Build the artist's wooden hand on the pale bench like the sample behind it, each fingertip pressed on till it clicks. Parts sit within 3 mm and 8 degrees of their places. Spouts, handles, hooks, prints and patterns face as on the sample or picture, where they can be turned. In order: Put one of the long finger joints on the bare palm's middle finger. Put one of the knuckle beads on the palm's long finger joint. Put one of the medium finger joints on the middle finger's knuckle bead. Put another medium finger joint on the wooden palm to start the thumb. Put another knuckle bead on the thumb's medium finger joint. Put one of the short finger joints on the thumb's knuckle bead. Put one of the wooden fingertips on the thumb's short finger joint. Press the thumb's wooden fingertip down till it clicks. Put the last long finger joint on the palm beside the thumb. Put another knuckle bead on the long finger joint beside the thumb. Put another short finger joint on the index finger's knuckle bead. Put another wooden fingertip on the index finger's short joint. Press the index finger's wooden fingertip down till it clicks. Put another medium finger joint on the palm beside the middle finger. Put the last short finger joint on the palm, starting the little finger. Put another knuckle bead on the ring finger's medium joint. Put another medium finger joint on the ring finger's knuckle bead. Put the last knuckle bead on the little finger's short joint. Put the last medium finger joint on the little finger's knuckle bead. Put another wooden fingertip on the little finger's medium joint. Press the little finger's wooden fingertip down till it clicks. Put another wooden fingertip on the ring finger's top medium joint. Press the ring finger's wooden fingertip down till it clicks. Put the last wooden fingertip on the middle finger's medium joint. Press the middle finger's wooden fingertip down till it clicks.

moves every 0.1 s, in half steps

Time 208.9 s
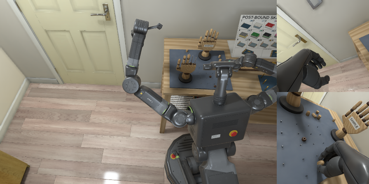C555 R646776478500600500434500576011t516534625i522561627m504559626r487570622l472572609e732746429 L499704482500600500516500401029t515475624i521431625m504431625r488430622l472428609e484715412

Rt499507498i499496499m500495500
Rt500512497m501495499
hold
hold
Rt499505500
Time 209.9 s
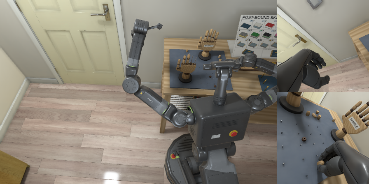C555 R646776478500600500434500576009t515535625i521559627m504558628r487570622l472572609e732746429 L499704482500600500516500401029t515475624i521431625m504431625r488430622l472428609e484715412

hold
hold
hold
hold
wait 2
R501490497
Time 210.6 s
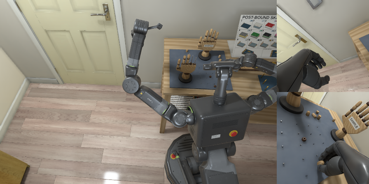C555 R646776478500600500434500576009t514535626i521559627m504558628r487570622l472572609e732746429 L499704482500600500516500401029t515475624i521431625m504431625r488430622l472428609e484715412

R501478497
R497458499
R493440500501502502500
R483418499500504500500e480462532
R468404499500506500500e467448545 Le501498502
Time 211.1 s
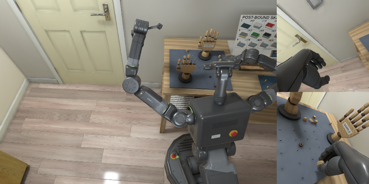C555 R644765478500600500435500576009t513535625i521560627m504559628r487570622l472572609e730742432 L499704482500600500516500401029t515475624i521431625m504431625r488430622l472428609e484715412

R450400499500510500500e453438556
R435410499500512500500
R423412499500514500500
R419420500500516500500
R416424499500518500500
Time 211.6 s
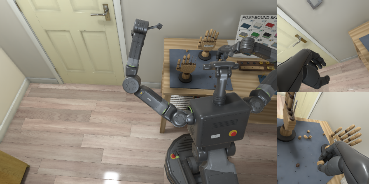C555 R628742478500600500444500583009t513535625i521560627m504559628r487570622l472572609e714724447 L499704482500600500516500401029t515475624i521431625m504431625r488430622l472428609e484715412

R413426499502518499500e407420536
R413428499502516499500
R413428499501516502500
R411430498501518502500
R411434498501518502500
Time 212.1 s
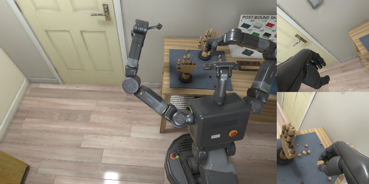C555 R605724478500600500458500591009t513535625i521560627m504559628r487570622l472572609e689705454 L499704482500600500516500401029t515475624i521431625m504431625r488430622l472428609e484715412

R406438494500520500500
R405446490500520500500e388446484
R398460482501522502500e382450476
R399476477501522502500
R407494474503522501500
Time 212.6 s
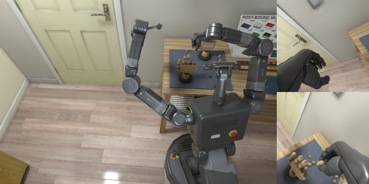C555 R579712475500600499475501597009t513535625i521560627m504559628r487570622l472572609e660692450 L498704482500600500516500401029t515475624i521431625m504431625r488430622l472428609e484715412

R426508477503518501500
R453516483501512502500
R476518489
R495512496500502500500
hold
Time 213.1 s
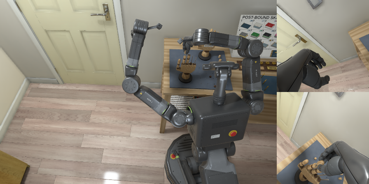C555 R567715472500600500485500599009t513535625i521560627m504559628r487570622l472572609e647691447 L499704482500600500516500401029t515475624i521431625m504431625r488430622l472428609e484715412

R501498497
hold
hold
R504504500
R504508500498500501500
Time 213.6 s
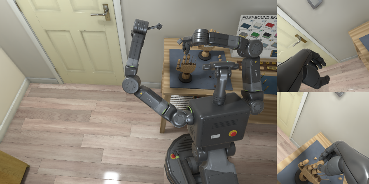C555 R567716472500600500485500599009t513535625i521560627m504559628r487570622l472572609e647691447 L498704482500600500516500401029t515475624i521431625m504431625r488430622l472428609e484715412

R503510498
R503508498
R503508498
R503508498
hold
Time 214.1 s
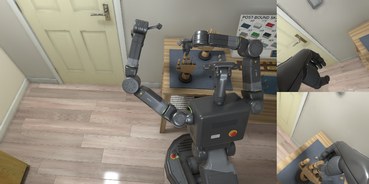C555 R567719472500600500485500599009t513535625i521560627m504559628r487570622l472572609e648692448 L498704482500600500516500401029t515475624i521431625m504431625r488430622l472428609e484715412

hold
hold
R502506499
R502510499
hold
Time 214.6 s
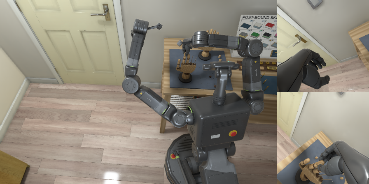C555 R567719472500600500485500599009t513536625i521560627m504559628r487570622l472572609e648692449 L498704482500600500516500401029t515475624i521431625m504431625r488430622l472428609e484715412

R501506497
hold
hold
Rt499501499i500497499m500495498
R502500499i500499500m500498500
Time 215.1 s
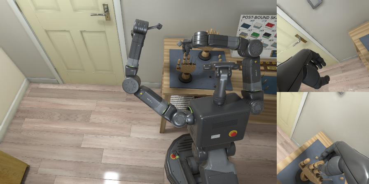C555 R567720472500600500485500599009t513535625i521559627m504559628r487570622l472572609e648692449 L498704482500600500516500401029t515475624i521431625m504431625r488430622l472428609e484715412

R502490496t501500500i500501500m500501500r500501500l500501500
R502478496t501500500i500502500m500502500r500502500l500502500
R502474496501496502500t500499500i500503500m500502500r500503500l500503500
R503476498503494501500t500498500i500503500m500502500r500503500l500503500
Rt500495500i500505500m500505499r500506500l500506500
